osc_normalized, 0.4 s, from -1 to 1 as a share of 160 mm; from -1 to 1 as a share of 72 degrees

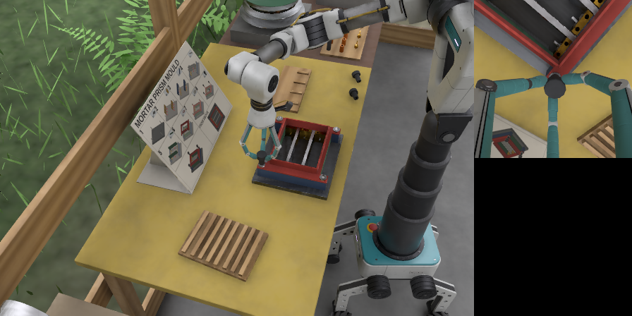R 536 56 106, 0 -1 -100, 16 99 -1, 24, tips 0 -15 199, 17 10 198, -17 10 198. Base. Camera 536 1020 1166, 5 -67 -74, -100 -3 -4

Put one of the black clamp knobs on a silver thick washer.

[0.000, 0.000, 0.000, 0.000, 0.000, 0.000, 0.91, 0.000, -0.159, 0.066, 0.251, 0.097, 0.118, -0.245, 0.109, 0.124, 0.000, 0.000, 0.000]
